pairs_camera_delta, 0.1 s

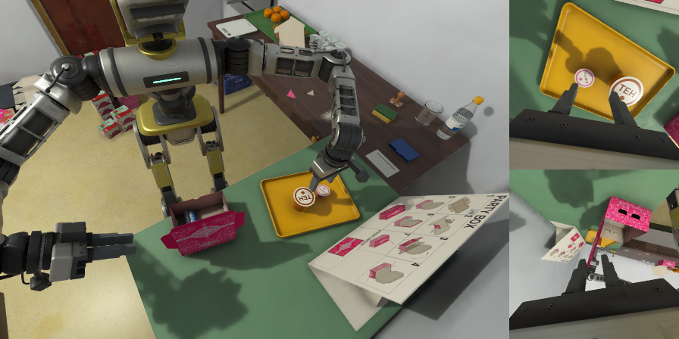R -260 153 510, 79 9 61, -55 -36 76, 27. L 206 42 766, -7 58 81, -87 37 -33, 58. Base. Camera 1570, 7 -56 -82

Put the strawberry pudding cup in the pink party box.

R: position x=+0 y=+0 z=+0 | L: position x=+20 y=-2 z=+5 rotation rx=+0.8 ry=+0.0 rz=-0.6 | base forward=+0 left=+0 turn_left=+0.0
